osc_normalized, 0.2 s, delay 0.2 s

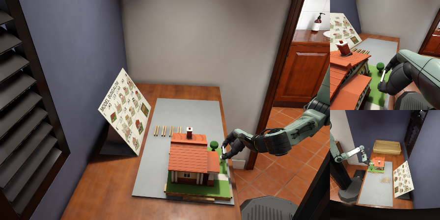R 416 165 106, 52 7 -85, 17 -98 2, 23, tips 19 26 149, 20 84 150, 8 54 76, -13 51 68. Base. Camera 419 915 809, 27 -78 -57, -95 -32 -1

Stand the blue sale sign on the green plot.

[0.000, 0.000, 0.000, 0.000, 0.000, 0.000, 0.86, 0.000, 0.000, 0.000, 0.000, 0.000, 0.000, 0.000, 0.000, 0.000, 0.000, 0.000, 0.000, 0.000, 0.000, 0.000]
